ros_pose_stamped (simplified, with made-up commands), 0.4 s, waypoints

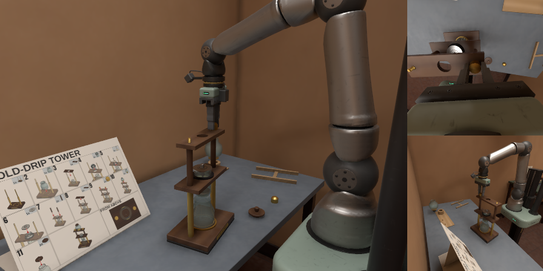R 451 -13 335, 0 0 -100, 26 -97 0, 27. Base. Camera -99 708 550, 61 -75 -27, -77 -63 0
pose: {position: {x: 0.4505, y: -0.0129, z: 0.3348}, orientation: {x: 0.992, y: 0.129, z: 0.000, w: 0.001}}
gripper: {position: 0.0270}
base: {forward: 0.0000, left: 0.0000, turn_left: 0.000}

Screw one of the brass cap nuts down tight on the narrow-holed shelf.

pose: {position: {x: 0.4505, y: -0.0129, z: 0.3349}, orientation: {x: 0.992, y: 0.127, z: 0.000, w: 0.001}}
gripper: {position: 0.0420}
base: {forward: 0.0000, left: 0.0001, turn_left: 0.000}
